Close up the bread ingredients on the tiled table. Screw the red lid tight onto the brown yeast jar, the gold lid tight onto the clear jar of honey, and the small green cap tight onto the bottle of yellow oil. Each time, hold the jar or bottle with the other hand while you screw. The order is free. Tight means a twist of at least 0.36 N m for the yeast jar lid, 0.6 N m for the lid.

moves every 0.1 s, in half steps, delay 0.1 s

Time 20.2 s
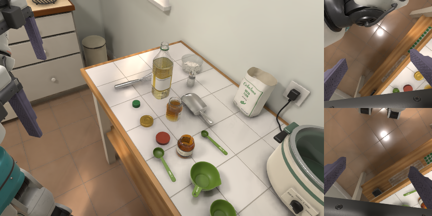C546 R440597298500600500520500598128e401543235 L419597363500600500520500598128e388559424

hold
R503508505502506504500 L510506502501494502500
R509522513503516510500 L524514504501486502500
R519544529505530520500 L549528504500470504500
R526562543510546529500 L572542506499456507500
R535578556517558534500e559540520 L591552508498446510500
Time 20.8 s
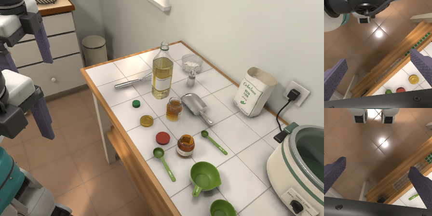C546 R442604303490599504536500593128e405545238 L426601363497600500503500600128e390559423

R539588565525564537472e562548507 L603556509498438510467
R542592571530568534500e559554488 L607560509498434510500
R547590572533570530500e553556471 L609560508497434508500
R553588574539570525500e544556458 L609560508495434507500e565504487
R555588575544570521500e538558450 L609562508494434505500e570514492
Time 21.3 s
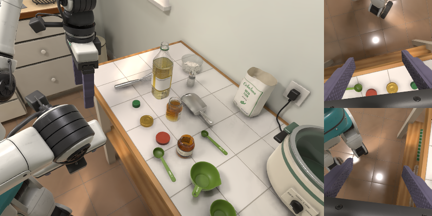C546 R454628321473587541584500554100e422559238 L454617365488599494447499585095e403555418

R559588573546570515500e532562448 L611562507491434504500e565516487
R563586572547570508500 L613560506491434504500e568526493
R563584567547570504500 L612560504490434503500e566530494
R565580564546570497500 L613560506489434501500
R564576557543566492500 L613558506489434501500
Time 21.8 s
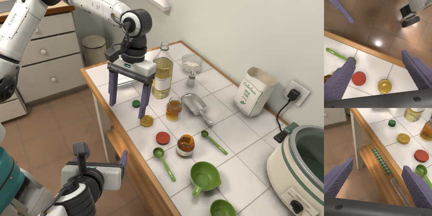C546 R471652340506558581600501492100e432577227 L484634367490597479408499539095e422561415

R561570550540562487500 L614558505488434499500
R550558538533552486500 L617560506489434496500e556540487
R535538525522538487500 L621560509489434496500e555546488
R521520514513524491500 L614556510488436495500
R507506505 L606550507490440494500
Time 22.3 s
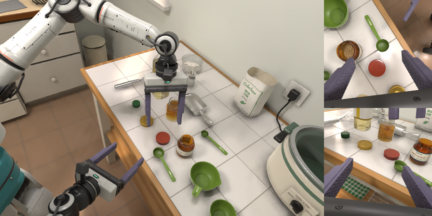C546 R484667351549531581586500448100e440615227 L515650369506594468402499479095e438570409

L588540505492450493500
L564528504495464494500
L539516503496478496500
L518506500
R500500500
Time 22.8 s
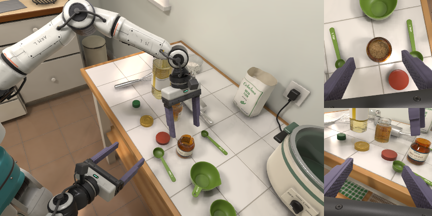C546 R484668351551530581584500446100e439619228 L533659370520592467415499447095e447577404

hold
hold
L501512497
L502526490
L504542482
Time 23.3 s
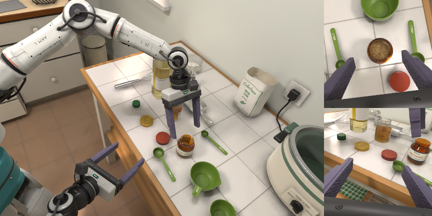C546 R484668351551529581584500446100e439619228 L533661370521592467415500447095e448577404

L508554476
L509556478
L511550481
L509540487
L505530488499500498460
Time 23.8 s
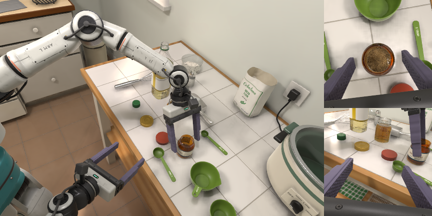C546 R484668351551530581584500446100e439619228 L535674364520592467415500447095e453583400

L505516493499500498460
L503506496500500500460
hold
L500500500500500500460
L498500501500500500490
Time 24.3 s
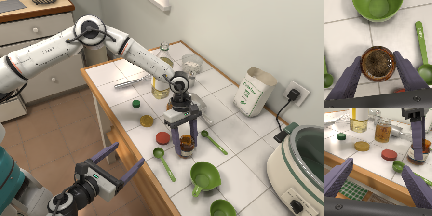C546 R484668351551529581584500446100e439619228 L536678363521592467415500447064e454585399

L498500501500500500490
L500500500500500500490
hold
hold
hold
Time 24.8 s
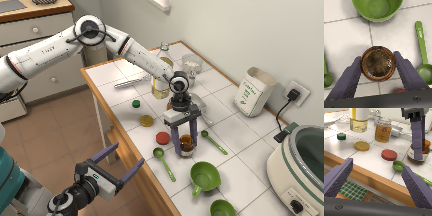C546 R484668351551529581584500446100e439619228 L536678363521592467415500447064e454585399

hold
L500484500
L494466501
L470450506
L438450511
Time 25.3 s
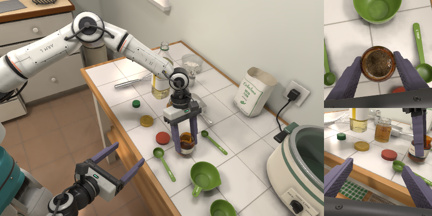C546 R484668351551529581584500446100e439619228 L534673363521592467415500447064e453583400

L411466515
L393488518501500502500
L385502520
L389508520
L411526515
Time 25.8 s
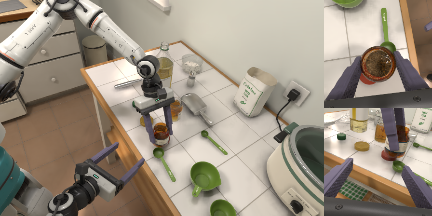C546 R484668351551529581585500447100e439619228 L508668368522592467416501446064e435570413

L440544510
L470548506
L490540503500500500531
L498524501
hold
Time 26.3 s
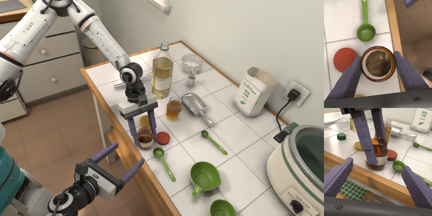C546 R484668351551529581584500446100e439619228 L497678370521592467416500446064e429570418

hold
hold
hold
hold
hold
R506506513 L496484506
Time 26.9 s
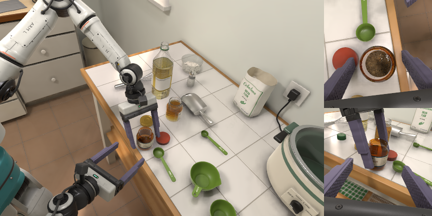C546 R484668351551529581584500446100e439619228 L497678370521592467416500446095e429570418

R516512528 L493464513501498502500
R525518546 L494440523504488503500
R533524557 L502426530508474507500
R534524559 L522442527513452513500e501446448
R532524555 L543470519520430521486e541464430
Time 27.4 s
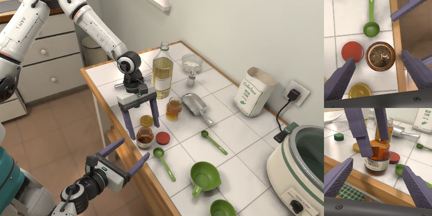C546 R489672360551529581585500447100e441623238 L497666375522593472421500438095e423563417

R531522549 L553490512518422527500e566492431
R530518546497500499460 L552498510513420527500e574516443
R524514539497500499460 L546498506510426524500e572534460
R520512530500500500460 L540498504506434521500e564544470
R510506515 L530500501502450517500e548540480
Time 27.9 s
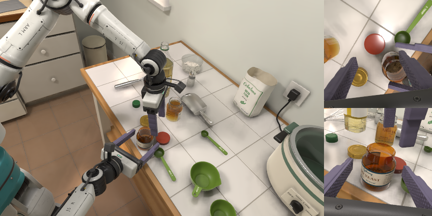C546 R497677374551530581585499447100e440629253 L509662378509600498479500402081e438563401

L520500499499468512500e531532491
R500500500 L509498500500484504500e514516497
hold
hold
R500500500500500500460
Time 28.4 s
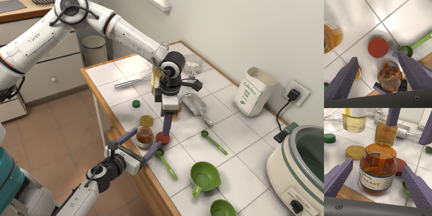C546 R499678376551530581585500447097e439630256 L514662378499600500506500400081e446570398

R500500500500500500460
R500500500500500500490
R500500500500500500490
R500500500500500500490
hold
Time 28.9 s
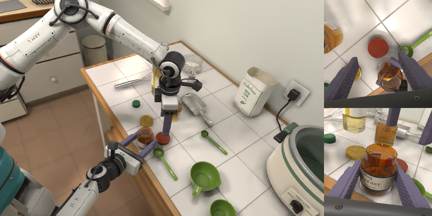C546 R499678376551530581585500447064e439630256 L514662378500600500506500400081e446570398

hold
L500514500e504512509
L500532500e508526516
R500500500 L501554502e513540521
L502566499e515542517
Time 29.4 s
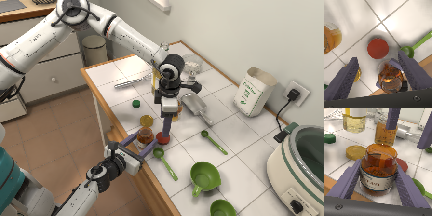C546 R499678376551530581585500447064e439630256 L514664378500600500506500400081e447572400

L500568500
L500560500
L500546500
L500534500500500500460
L500518500499500498460
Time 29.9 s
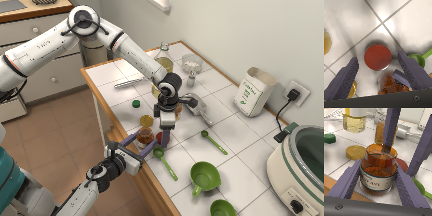C546 R499678376551530581585500447064e439630256 L514681378500600500506500400081e451581402

L500508500499500498460
L500500500500500500500
L500500500500500500460
L502500499500500500490
L500500500500500500490
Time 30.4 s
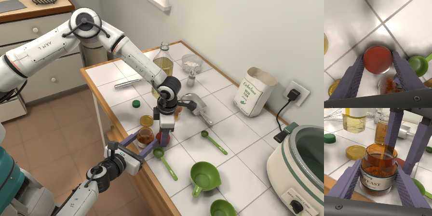C546 R499678376551530581585500447064e439630256 L514684378500600500506500400057e451582402

L500500500500500500490
hold
hold
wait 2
L500484500
L500466500
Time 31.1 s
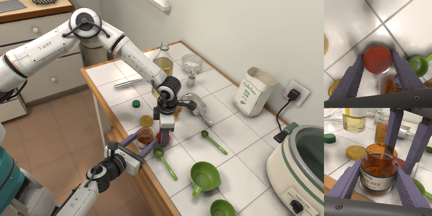C546 R499678376551530581585500447064e439630256 L514684378500600500506500400057e451582402

L495444498500496500500
L491424496500488500500
L481406494501476502500e469468518
L470402490499462503500e464470522
L457422486499444503500e462472526
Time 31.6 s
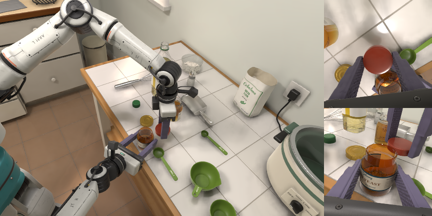C546 R499678376551530581585500447064e439630256 L512667377501600500516500401057e446574404

L447448479501430502500e463474521
L447476479501430502500e469486522
L453494483501440502500e478494518
L468506489501456502500
L480510492498472501500
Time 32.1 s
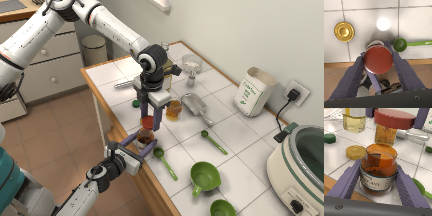C546 R499678376551530581585500447064e440630256 L499654373500600500567500426057e436569410

L491508496498486501500
L497502499
hold
hold
L500512500
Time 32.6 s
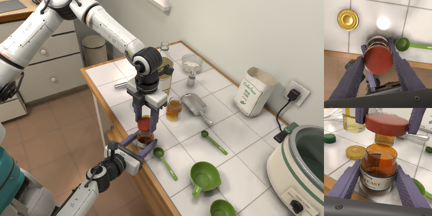C546 R499678376551530581585500447064e440630256 L496656372500600500576500436057e435568411

L500526500502500499500
L500534500
L500534500
L501528502
L501520502
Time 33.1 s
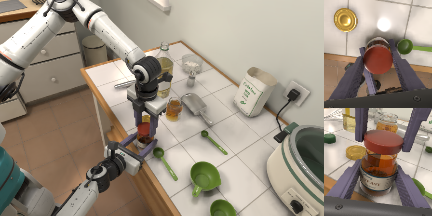C546 R499678376551530581585500447064e440630256 L496663372500600501576500435057e437570410

L500514500
L499510498
L500506500
L500502500
hold
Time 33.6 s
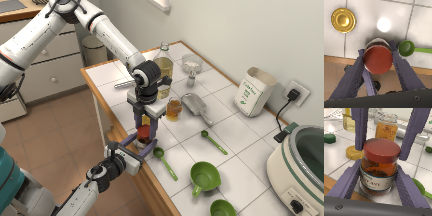C546 R499678376551530581585500447064e440630256 L496666372500600501576500435057e438571410

hold
L500500500500508500500
L500504500500524500500
L500506500500546500500
L500504500500572500500
L500504500500588500500
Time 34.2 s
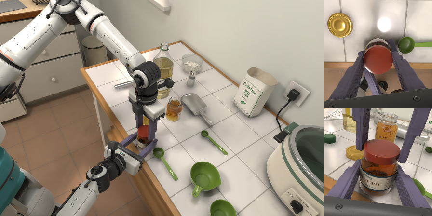C546 R499678376551530581585500447064e440630256 L496667372500600501563500422057e438572411

L500504500500594500500
L501504502500594500500
L501506502500594500500
L501506502500594500500
L501506502500594500500
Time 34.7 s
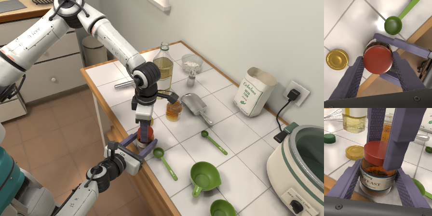C546 R499678376551530581585500447064e439631256 L496667372500600500482500402057e439576414

L501506502500594500500
L501504502502594499500
L500504500502596499500
L500506500501596502500
L501506502501594502500
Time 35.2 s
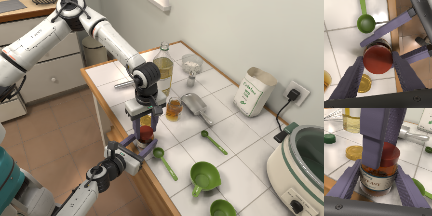C546 R499677376551529581585500447064e439631256 L496667372500600500412500453057e439579416

L500506500500594500500
L498506501502584499500
L498506501502570499500
L500506500500552500500
L501506502500534500500
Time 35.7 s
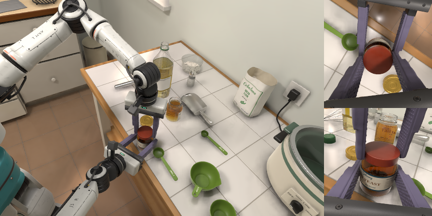C546 R499677376551529581585500447064e439631256 L496667372500600500405500531057e439582417

L500506500500518500500
L498506501500508500500
hold
hold
L500506500500522500500
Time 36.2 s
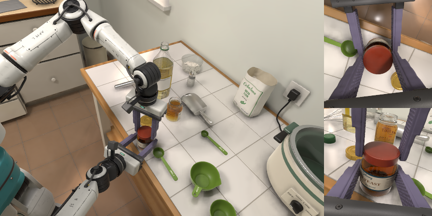C546 R499678376551530581585500447064e439630256 L496667372500600500412500547057e439582417

L500506500500544500500
L498506501500550500500
L498506501500550500500
L498506501502548499500
L499506503502546499500
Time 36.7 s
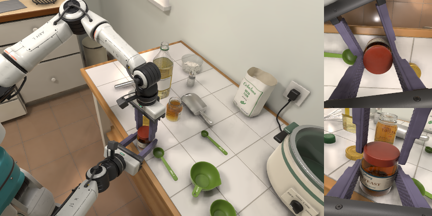C546 R499678376551530581584500446064e439630256 L496667372500600500430500571057e439583418

L499506503500542500500
L499504503500538500500e502510504
L499504503500534500500
L500504500501528502500
hold
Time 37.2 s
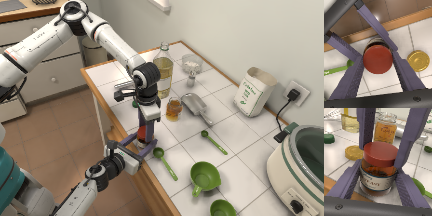C546 R499678376552530580584500445064e440630256 L496668372501600500462500592058e439584418

L497504499500508500500
hold
hold
L500500500500500500500
hold
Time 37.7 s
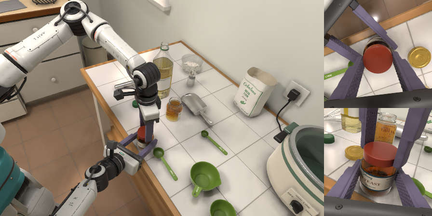C546 R499677376553530580584499445064e440630256 L497668372501600500467500594057e439584418

hold
hold
R500500500500498500513 L500500500500502500538
hold
hold
hold
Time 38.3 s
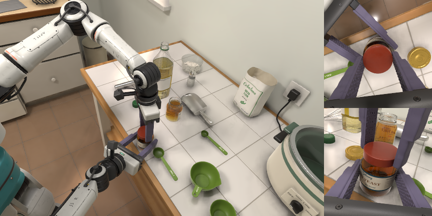C546 R499678376552530580584499446076e439630256 L497668372501600500466500594057e439584418

hold
hold
R499500498
R492496488 L497498499500492504500
R483488475 L496498500497478508500
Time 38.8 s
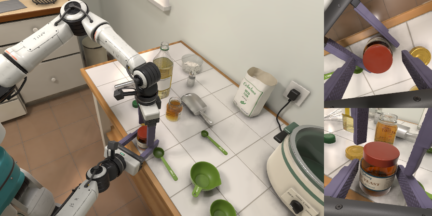C546 R499678376551530581585499447077e440630256 L497668372501600500467500594095e439584418

R470478450 L495502498495450512500
R456468430 L495506498492426515500
R451464419 L498510496486414516500
R449464420 L500510496482408513500e487520522
R460470437 L500512496480408510500
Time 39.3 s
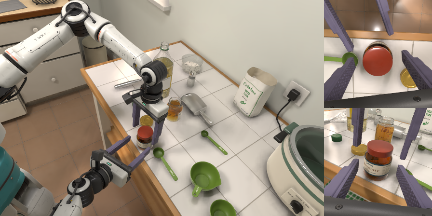C546 R491672363551530581584499446077e441622239 L496668371492599493430499572095e440584418

R471480456 L502514495479410508500
R484490477 L504524496479424504500
L504532496480440501460
L504534498482456500460
L504530498486466498460
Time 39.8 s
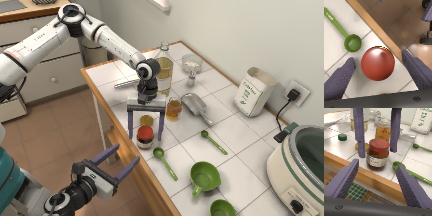C546 R483666350551530581585499447077e439617227 L496674370501595468400499496095e432591427

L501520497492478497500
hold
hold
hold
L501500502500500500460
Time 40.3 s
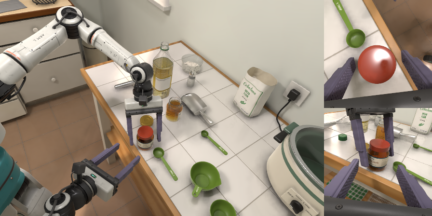C546 R483666351551530581585499447077e439617227 L497678369508592462402500478083e429594430

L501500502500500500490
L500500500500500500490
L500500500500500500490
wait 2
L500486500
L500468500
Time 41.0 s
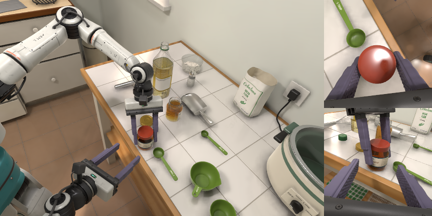C546 R483666351551530581585499447077e440617227 L497678370508592462402499478063e429594430

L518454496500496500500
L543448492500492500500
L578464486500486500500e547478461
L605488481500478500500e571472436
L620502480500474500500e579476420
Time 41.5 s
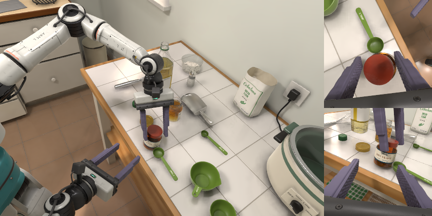C546 R483666351551530581585499447077e440617227 L509668367510592463404499471066e434590425

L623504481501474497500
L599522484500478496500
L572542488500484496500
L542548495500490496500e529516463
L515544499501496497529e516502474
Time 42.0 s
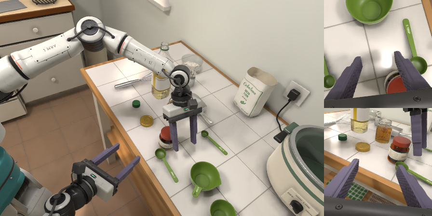C546 R483666351551530581585499447077e439617227 L533673363517592465411499454066e452590406

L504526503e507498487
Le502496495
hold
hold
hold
